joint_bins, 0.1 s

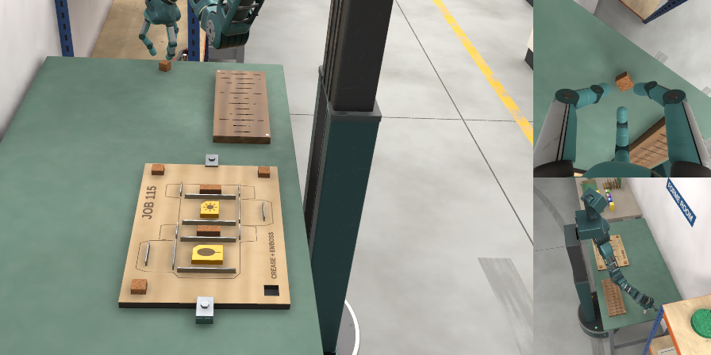R joints 66 27 83 36 -92 121, 334 -402 63, 0 1 -100, -100 -2 0, 41, tips 0 -29 152, 24 14 153, -25 14 153. Torso joints 769. Base. Camera 170 1274 853, -7 -80 -59, -100 5 6

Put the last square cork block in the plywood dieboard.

128 129 126 128 129 127 70 128 128 128 128 128 128 128 128 128 128 128 128 128
